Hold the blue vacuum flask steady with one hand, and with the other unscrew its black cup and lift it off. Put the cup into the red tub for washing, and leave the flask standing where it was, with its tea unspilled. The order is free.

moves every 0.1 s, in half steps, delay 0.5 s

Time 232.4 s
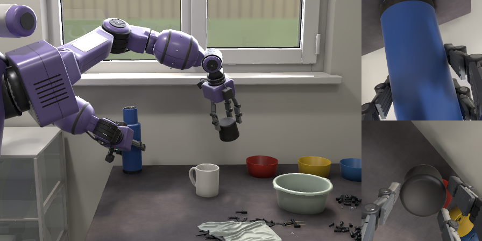C513 R544596671525592531581463545066e446516641 L454623688528547583405500532073e360559639

R522520500504508496500
R506506500
hold
L500500500
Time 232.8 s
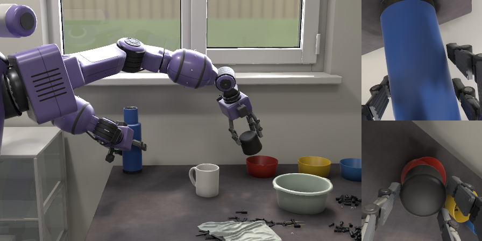C513 R563609670538588530586455524066e458531638 L454623688529547583405500532091e360559639

hold
hold
R512524508498500498500 L492488480e498478506
R524548516e522566484 L484474456e500456508
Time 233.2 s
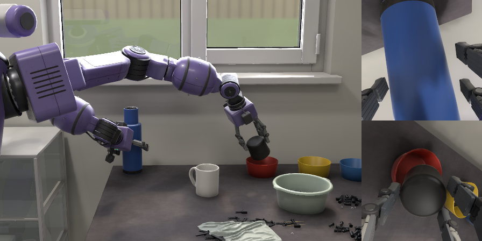C513 R568612670541586530586452518066e462537636 L454623688529547583405500532104e359559639

R528556518e528584476 L481462436e498444510
R526554518e532576468 L475452424e500434506
R520542514e528556468 L469444418e502428502
R514526508e520534474 L471438422
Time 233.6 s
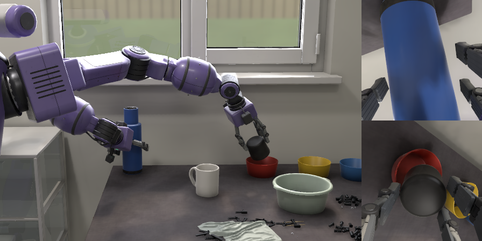C513 R568613670542586530586452518066e462537637 L453623688529547583405500532104e360559639

L475438436
R502502502 L480446450
L490468474
L498490492
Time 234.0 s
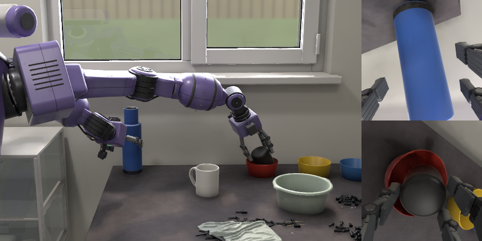C513 R573625674542586529586452519066e468553631 L449614673529547583406501533104e359547641

hold
hold
R500500500500500500513
hold
